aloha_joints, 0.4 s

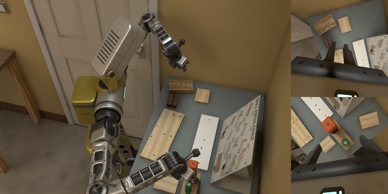R joints 36 91 -25 117 -77 75 -18, 391 -346 268, 30 30 -91, 71 -71 0, 110. L joints 115 56 -95 126 -92 105 112, 394 255 321, 30 30 -91, 71 -70 0, 22. Torso joints 468. Base. Camera 302 -1019 1445, -6 69 -73, 100 4 -5
[2.011, 0.969, -1.656, 2.193, -1.613, 1.827, 1.952, 0.20, 0.629, 1.587, -0.443, 2.043, -1.336, 1.315, -0.322, 1.00, 0.468, 0.000, 0.000, 0.000]

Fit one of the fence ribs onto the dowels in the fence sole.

[2.011, 0.969, -1.656, 2.193, -1.613, 1.827, 1.952, 0.20, 0.546, 1.782, -0.664, 1.929, -1.193, 1.045, -0.610, 1.00, 0.468, 0.000, 0.000, 0.000]
